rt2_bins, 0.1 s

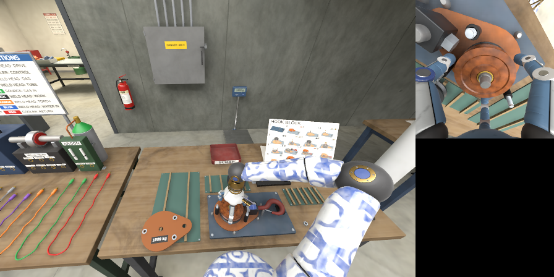R 405 35 52, 0 0 -100, -29 96 0, 115, tips 0 -66 147, 57 33 147, -56 33 147. Base. Camera 27 150 743, 80 0 -60, -1 -100 0

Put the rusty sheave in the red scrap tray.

0 128 128 128 128 128 128 66 128 129 128 127 128 128 129 128 128 128 128 128
